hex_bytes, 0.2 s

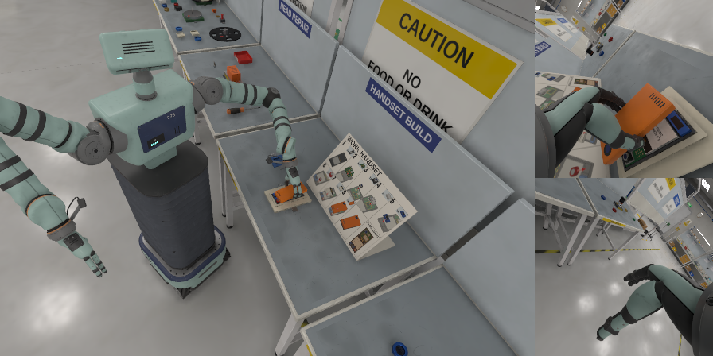R -435 832 379, 0 100 0, 74 0 -67, 81, tips 13 -10 103, 18 89 104, 3 90 105. L 179 974 785, 0 100 0, -51 0 86, 54, tips 12 -6 105, 18 -72 106, 4 -72 105. Base. Camera 1041, 6 75 66, 100 -8 0

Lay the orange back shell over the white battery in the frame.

8008008008008008000008008008008008008008008008007F486C88C8067F4948830800800800800800800800800800800800800
